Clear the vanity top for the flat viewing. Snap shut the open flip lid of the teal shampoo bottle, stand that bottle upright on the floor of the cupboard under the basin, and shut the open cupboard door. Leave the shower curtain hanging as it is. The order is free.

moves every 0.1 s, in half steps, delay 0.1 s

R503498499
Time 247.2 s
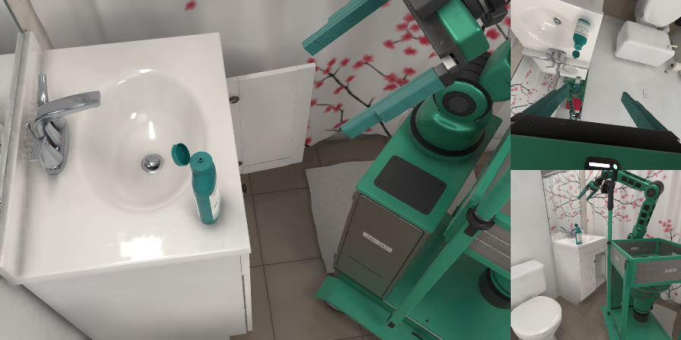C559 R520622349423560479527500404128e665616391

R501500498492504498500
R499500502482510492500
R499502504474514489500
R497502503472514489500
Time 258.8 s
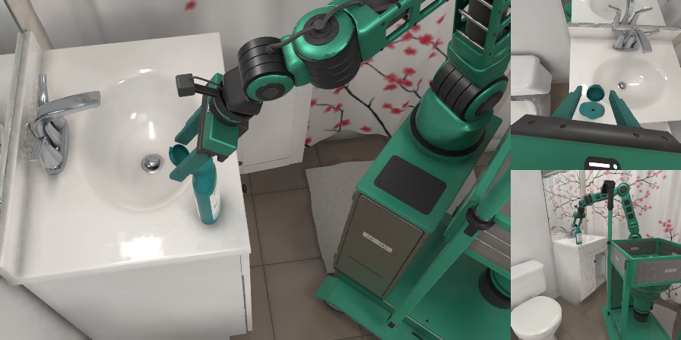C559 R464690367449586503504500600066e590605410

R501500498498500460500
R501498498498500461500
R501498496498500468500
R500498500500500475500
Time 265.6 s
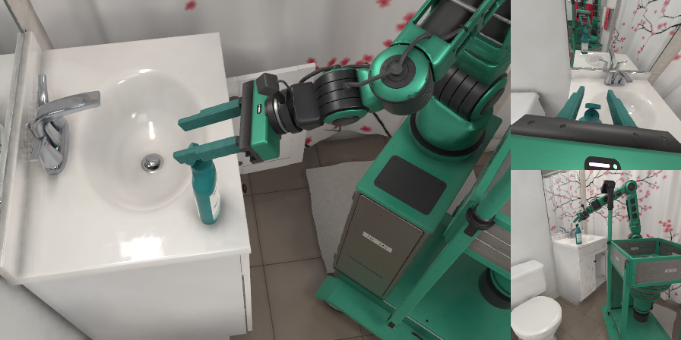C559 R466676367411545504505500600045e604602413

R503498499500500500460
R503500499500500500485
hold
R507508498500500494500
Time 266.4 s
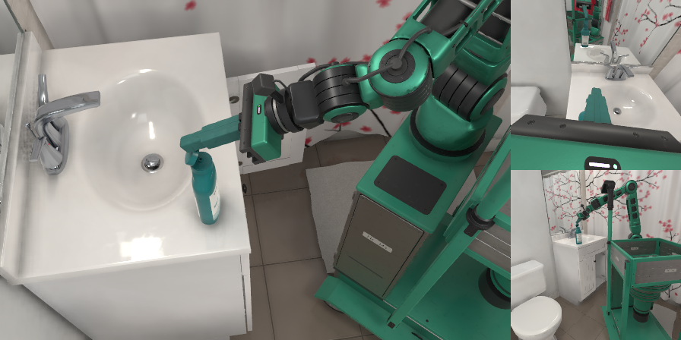C559 R468680367416554504505500600000e604602414

R511510497498500487500
R509508499500500487500
R509508499499500489500
R509510497499500489500
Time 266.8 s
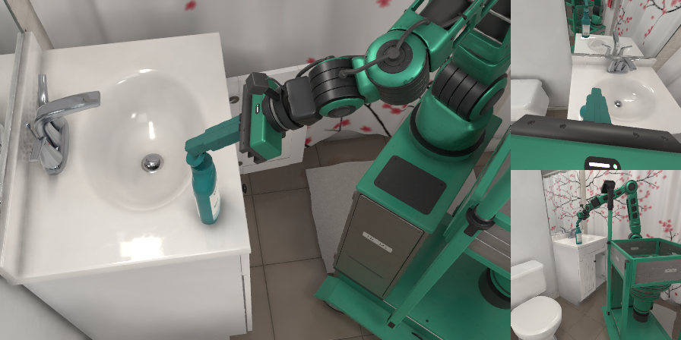C559 R470682367420560504505500600000e604601415

R509508499501500490500
R508508496501500492500
R508508496501500492500
R507508498501500492500
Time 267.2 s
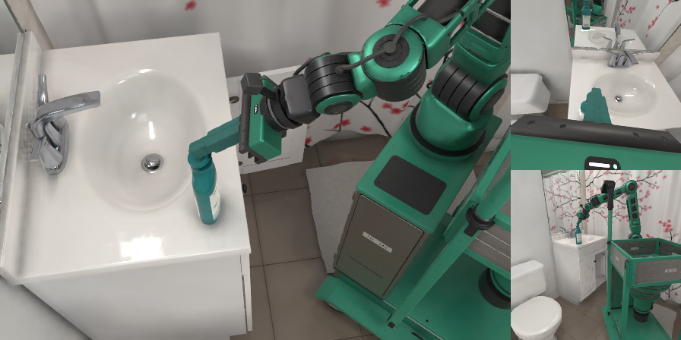C559 R472684366424565504505500600000e604601415

R507508498499500491500
R507508498498500493500
R507508498500500494500
hold
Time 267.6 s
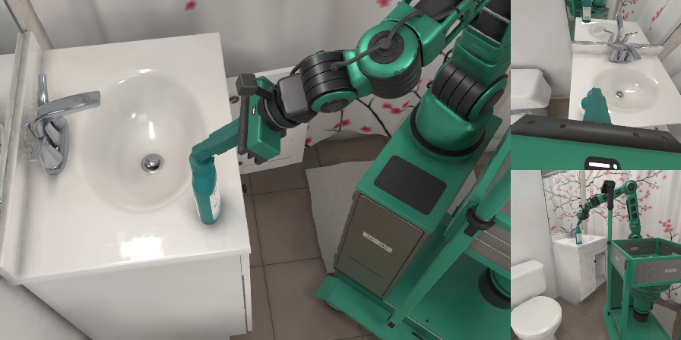C559 R473686366428570503505500600000e603602415

R503502499501500496540
R503494499501500492540
R503486499499500489540
R503480499500500487540
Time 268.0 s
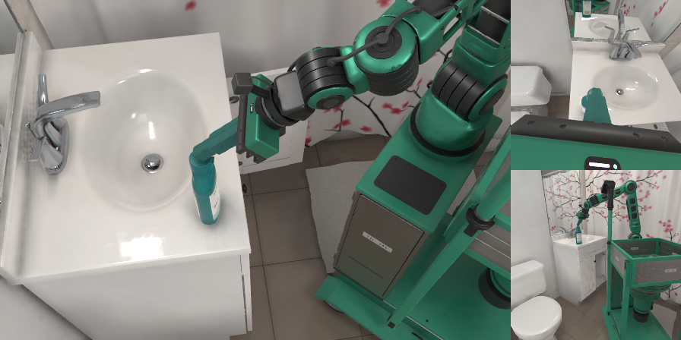C559 R473685367432573503505500600000e603602415

R503480497500500487540
R501486496499500491540
R501494498499500496540
R503500499500500500540
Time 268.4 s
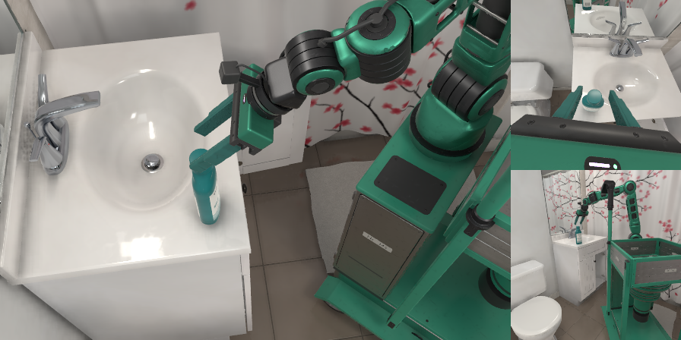C559 R473682367437578503505500600077e602602414

R503498497500500500532
hold
hold
hold
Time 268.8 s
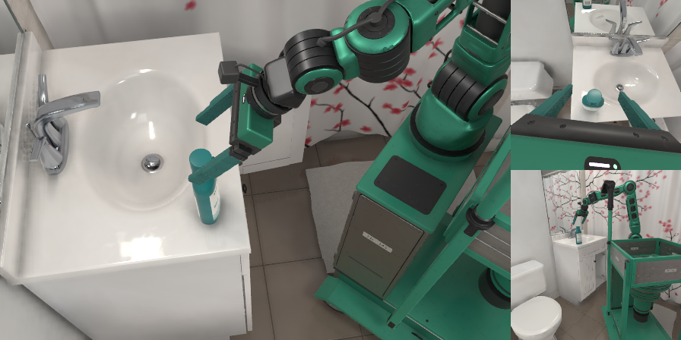C559 R473682366437578503505500600112e602602414

R496526499500500500494
R492554498501500498500
R490578499
R490586499499500496500
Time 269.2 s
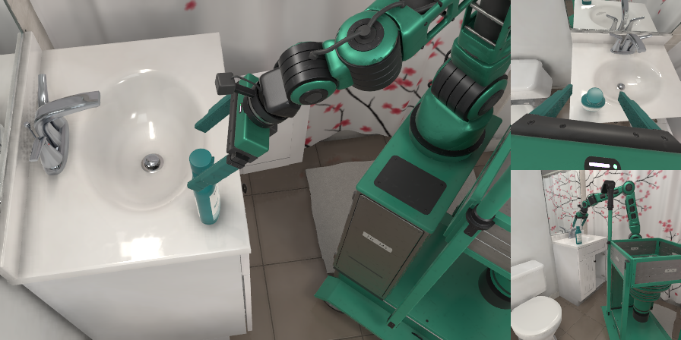C559 R472690366438579503505500600112e600602413

R490592499
R490588499499498496500
R492574499
R494556500501500498500
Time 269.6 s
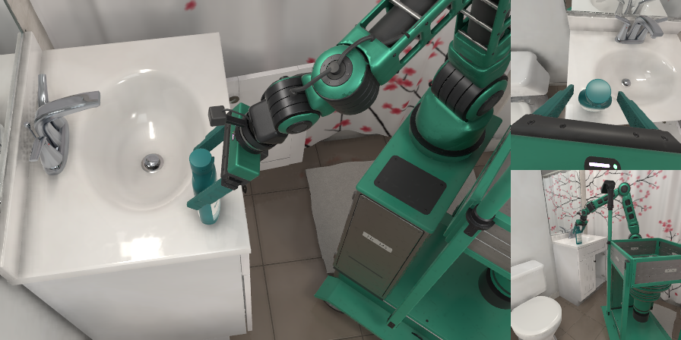C559 R469711367441581503504500600106e590605408

R499528496
R501508498
hold
hold
hold
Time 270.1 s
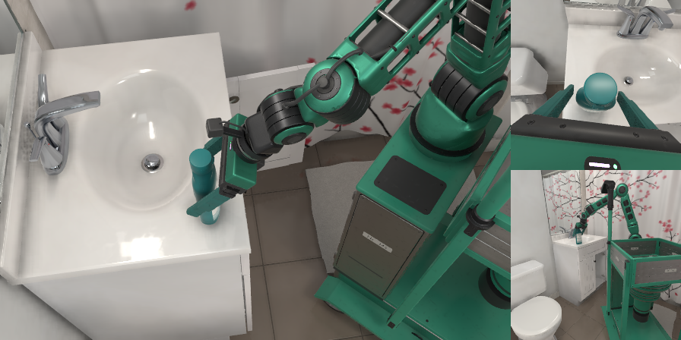C559 R468715367441581503504500600106e588606407

hold
hold
R502498501
hold
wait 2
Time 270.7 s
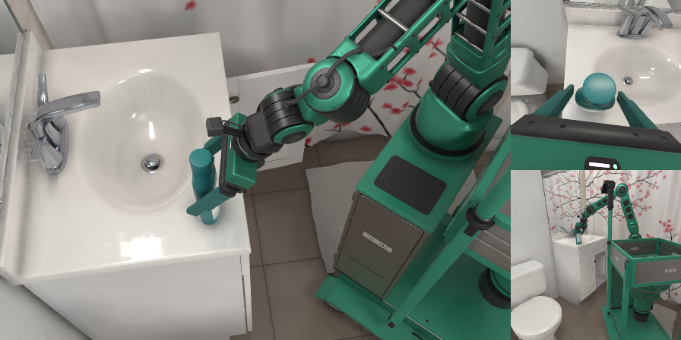C559 R468715367441581503504500600106e588606407

R501498498500500500460
R501498498500500500460
R503498499500500500460
hold
R503498497500500500466
R501500498
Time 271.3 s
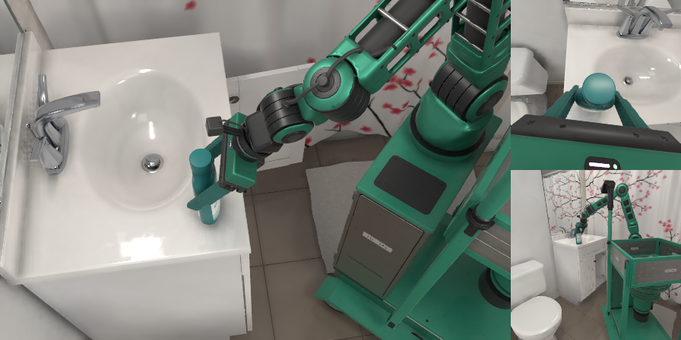C559 R469714367441581502504500600075e588606407

hold
hold
R506486506
R513464519
R522450541
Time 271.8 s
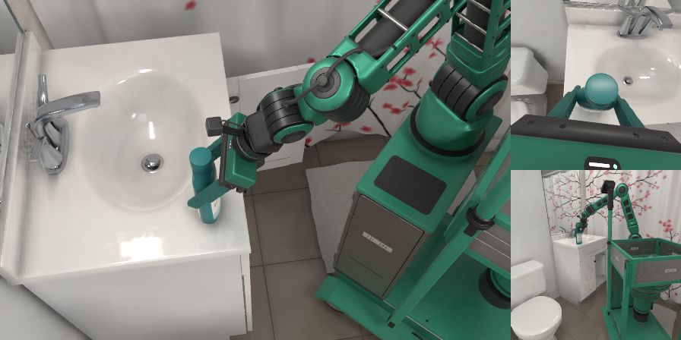C559 R469713368441581503504500600075e590605409

R537454567500502500500
R547466587
R554480593500502500500
R553492595
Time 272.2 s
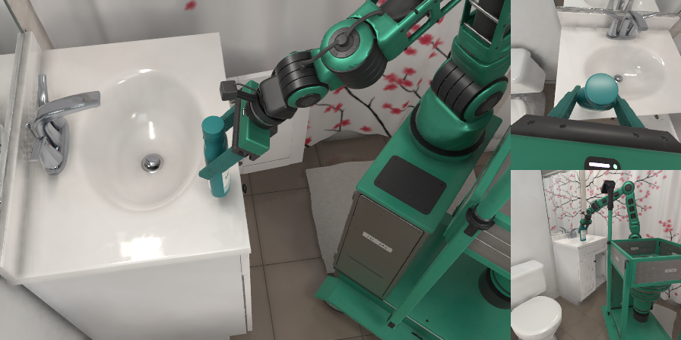C559 R476706381441581503505500600075e601602417

R554494598501504498500
R552494599
R551496596
R547502600500504500500
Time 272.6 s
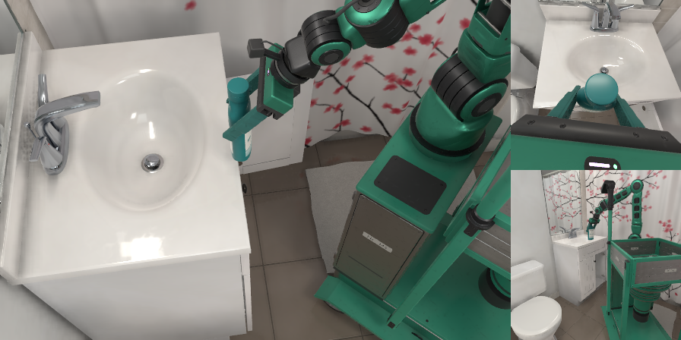C559 R488705405441581504507500600075e620600428

R542508602e528502524
R535514604
R530522602503502499500
R523530602503504499500
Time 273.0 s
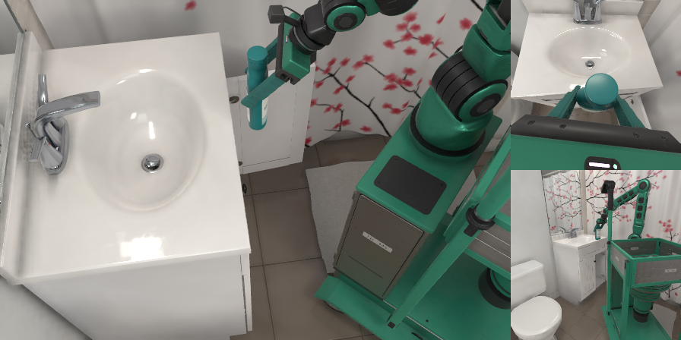C559 R495707424441581504508501600075e628600433

R517536602
R511542602500502500500
R504548598500504500500
R499546586
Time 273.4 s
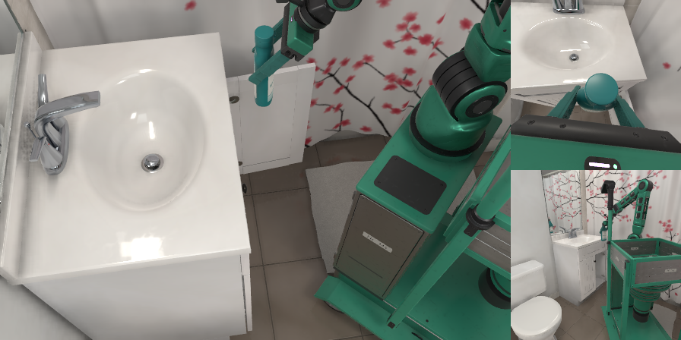C559 R498716448441581506510500600075e625600432

R499542575
R500528552
R501510523
hold
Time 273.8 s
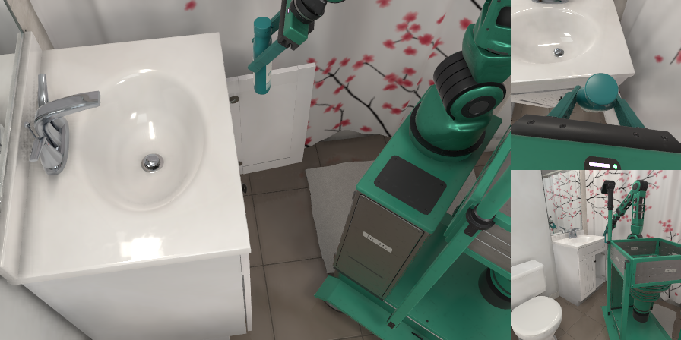C559 R498725462442581506511500599075e617600432

hold
R501496496
hold
hold
hold
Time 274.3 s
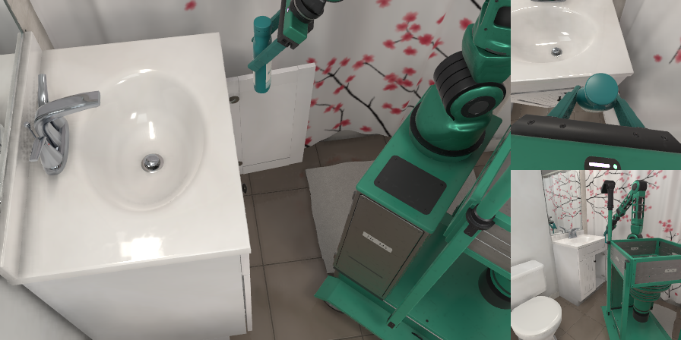C559 R498725463442581507511500599075e616600432

R502496494
hold
hold
hold
R503524497
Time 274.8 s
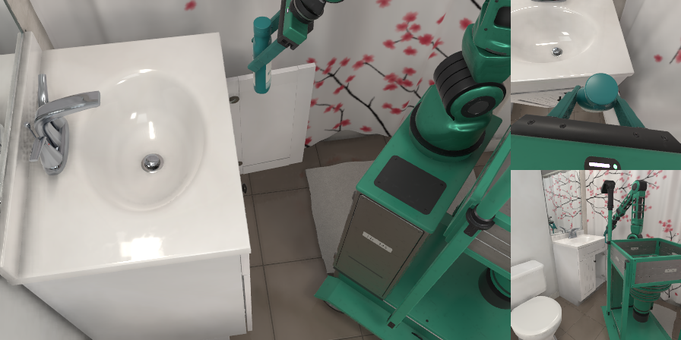C559 R498725462442581507511500599075e616600432

R503556497499500497500
R503584497499498496500
R504596495499496496500
R504608495497496495500e335536497
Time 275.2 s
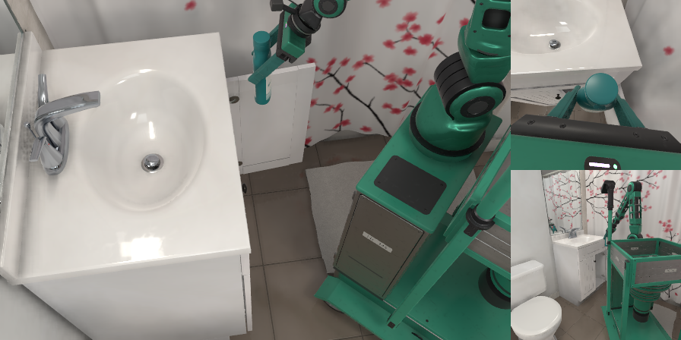C559 R498738462443582506510500599075e605601431

R504610495497498495500
R504610495499498496500
R503610497501498498500
R503606497500496500500
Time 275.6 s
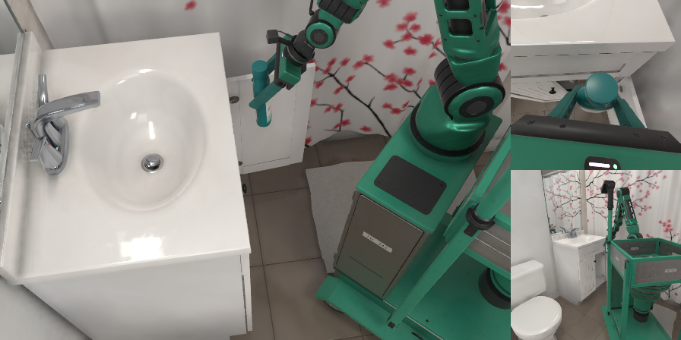C559 R498763462445584504508501600075e576608431

R501606496
R499610497500496500500
R497610495499496502500e360620541
R497608497501496504500
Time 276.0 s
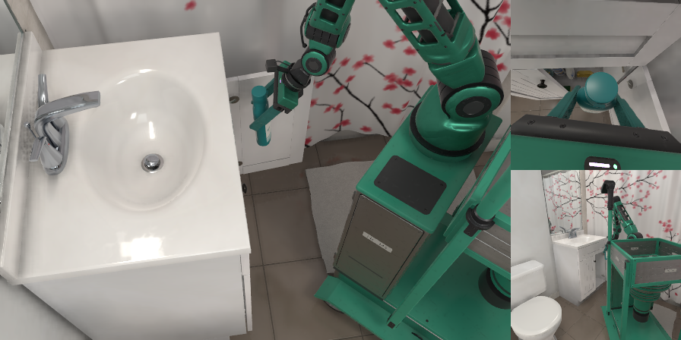C559 R497786461445583503506501600075e548625437

R499606497502498507500
R499606497503498505500
R497610497501496504500
R499608497499496502500e431640545
